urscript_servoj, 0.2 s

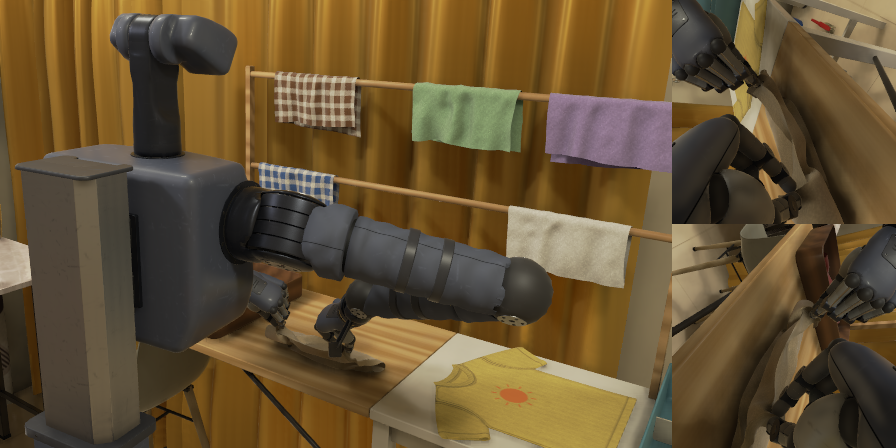R joints 60 74 -101 139 14 -32 3, 381 -172 70, 58 -7 -81, 12 99 0, 0, tips 15 39 123, 16 54 124, 6 44 65, -10 43 58, -21 41 52. L joints 55 41 -88 128 -153 47 170, 407 2 70, 57 -7 -82, 11 99 0, 0, tips 15 -40 123, 16 -54 125, 7 -44 65, -10 -42 58, -21 -41 52. Torso joints 703. Base. Camera -715 -689 680, 86 43 -28, 46 -89 4
servoj([1.0538, 1.2856, -1.7626, 2.4304, 0.2403, -0.5658, 0.0531]) # right
rq_move(255) # right
set_thumb([0.015, 0.039, 0.123]) # right
set_index([0.016, 0.054, 0.124]) # right
set_middle([0.006, 0.044, 0.065]) # right
set_ring([-0.010, 0.043, 0.058]) # right
set_little([-0.021, 0.041, 0.052]) # right
servoj([0.9584, 0.7145, -1.5431, 2.2337, -2.6718, 0.8253, 2.9691]) # left
rq_move(255) # left
set_thumb([0.015, -0.040, 0.123]) # left
set_index([0.016, -0.054, 0.125]) # left
set_middle([0.007, -0.044, 0.065]) # left
set_ring([-0.010, -0.042, 0.058]) # left
set_little([-0.021, -0.041, 0.052]) # left
set_torso([0.703])
set_base([0.000, 0.000, 0.0000])

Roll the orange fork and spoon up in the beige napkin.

servoj([0.9792, 1.2815, -1.7510, 2.4246, 0.1152, -0.5609, 0.1148]) # right
set_thumb([0.015, 0.041, 0.123]) # right
set_index([0.017, 0.052, 0.123]) # right
set_middle([0.006, 0.044, 0.064]) # right
set_ring([-0.010, 0.043, 0.057]) # right
set_little([-0.022, 0.041, 0.052]) # right
servoj([0.8751, 0.7192, -1.5157, 2.2405, -2.7526, 0.8272, 2.9515]) # left
set_thumb([0.015, -0.043, 0.122]) # left
set_index([0.016, -0.051, 0.124]) # left
set_ring([-0.010, -0.042, 0.057]) # left
set_little([-0.021, -0.041, 0.053]) # left
set_base([0.000, 0.000, 0.0003])
